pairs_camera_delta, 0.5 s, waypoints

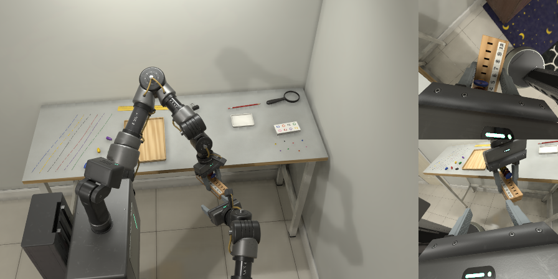R 18 238 1588, -42 -18 89, 87 -38 33, 76. L 19 182 1746, 24 83 50, -75 49 -44, 49. Camera 1519, -1 -68 -74

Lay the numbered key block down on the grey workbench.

R: position x=-11 y=+5 z=-17 rotation rx=+0.0 ry=-0.3 rz=-0.1 | L: position x=+3 y=-77 z=+82 rotation rx=+0.1 ry=-14.8 rz=-16.1 grip=-10
